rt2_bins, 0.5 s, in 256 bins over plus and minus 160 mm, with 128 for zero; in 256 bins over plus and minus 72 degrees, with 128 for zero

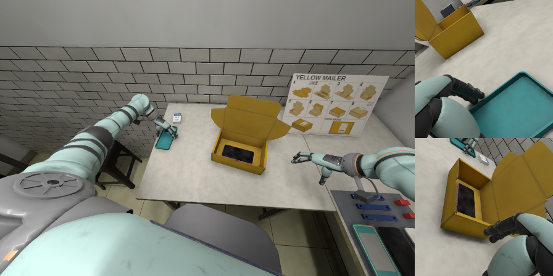R 378 -236 1005, 0 0 -100, 58 82 0, 81, tips 13 -10 103, 18 89 104, 3 89 105. L 450 389 864, -21 -4 -98, -16 99 0, 81, tips 12 11 103, 18 -88 105, 3 -90 105. Base. Head 18 51. Camera 87 24 1459, 56 20 -80, 32 -95 -1

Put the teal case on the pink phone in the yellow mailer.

0 128 128 128 128 128 128 0 128 128 128 128 128 128 128 128 128 128 128 128 128 128 128 37 128 121 129 128 133 128 128 135 128 128 128 128 128 128
